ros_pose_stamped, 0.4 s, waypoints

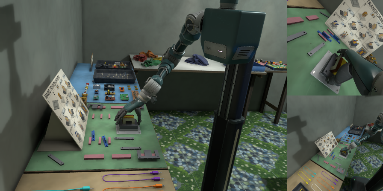R 361 -241 40, -1 -4 -100, 97 -25 0, 95, tips 21 7 125, 23 123 115, 3 112 124, -15 125 114, -30 110 98. Base. Camera 897 803 644, -47 -81 -35, -88 48 7
pose: {position: {x: 0.3607, y: -0.2415, z: 0.0399}, orientation: {x: 0.790, y: 0.613, z: -0.017, w: 0.013}}
gripper: {position: 0.0953}
thumb: {thumb_x: 0.0210, thumb_y: 0.0073, thumb_z: 0.1254}
index: {index_x: 0.0231, index_y: 0.1233, index_z: 0.1151}
middle: {middle_x: 0.0030, middle_y: 0.1119, middle_z: 0.1241}
ring: {ring_x: -0.0145, ring_y: 0.1247, ring_z: 0.1142}
little: {little_x: -0.0304, little_y: 0.1101, little_z: 0.0985}
base: {forward: 0.0000, left: 0.0000, turn_left: 0.000}

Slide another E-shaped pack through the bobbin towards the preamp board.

pose: {position: {x: 0.3605, y: -0.2414, z: 0.0390}, orientation: {x: 0.790, y: 0.613, z: -0.018, w: 0.014}}
gripper: {position: 0.0960}
thumb: {thumb_x: 0.0152, thumb_y: 0.0016, thumb_z: 0.1263}
index: {index_x: 0.0231, index_y: 0.1234, index_z: 0.1151}
middle: {middle_x: 0.0029, middle_y: 0.1177, middle_z: 0.1228}
ring: {ring_x: -0.0144, ring_y: 0.1240, ring_z: 0.1144}
little: {little_x: -0.0302, little_y: 0.1100, little_z: 0.0986}
base: {forward: 0.0000, left: -0.0001, turn_left: 0.000}
